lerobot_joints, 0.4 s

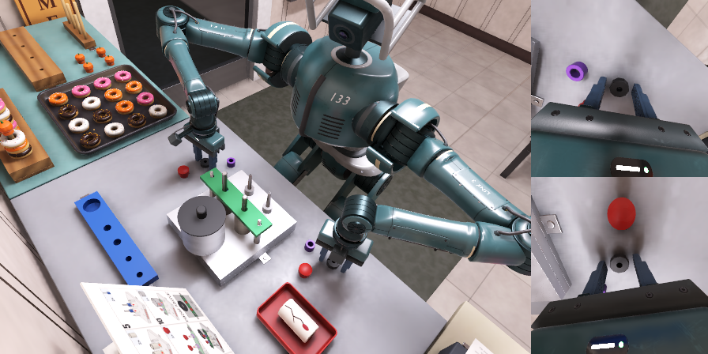R joints 102 48 -106 125 -87 80 -115, 361 -166 18, 0 0 -100, 19 -98 0, 46. L joints 115 79 -120 138 -90 83 79, 296 284 16, -1 -1 -100, -36 93 0, 46. Torso joints 260. Base. Camera 716 426 771, -46 -45 -76, -76 64 8
{"right_j1.pos": 102.2, "right_j2.pos": 48.0, "right_j3.pos": -105.6, "right_j4.pos": 125.1, "right_j5.pos": -87.2, "right_j6.pos": 80.2, "right_j7.pos": -115.3, "right_grip.pos": 42, "left_j1.pos": 115.4, "left_j2.pos": 78.6, "left_j3.pos": -119.6, "left_j4.pos": 138.5, "left_j5.pos": -89.6, "left_j6.pos": 83.1, "left_j7.pos": 79.4, "left_grip.pos": 42, "t1.pos": 259.7, "forward.pos": 0.0, "left.pos": 0.0, "turn_left.pos": 0.0}

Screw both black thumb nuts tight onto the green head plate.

{"right_j1.pos": 102.2, "right_j2.pos": 48.0, "right_j3.pos": -105.6, "right_j4.pos": 125.1, "right_j5.pos": -87.3, "right_j6.pos": 80.2, "right_j7.pos": -115.2, "right_grip.pos": 6, "left_j1.pos": 115.3, "left_j2.pos": 78.7, "left_j3.pos": -119.5, "left_j4.pos": 138.5, "left_j5.pos": -89.7, "left_j6.pos": 83.1, "left_j7.pos": 79.4, "left_grip.pos": 5, "t1.pos": 259.7, "forward.pos": -0.1, "left.pos": -0.1, "turn_left.pos": 0.0}
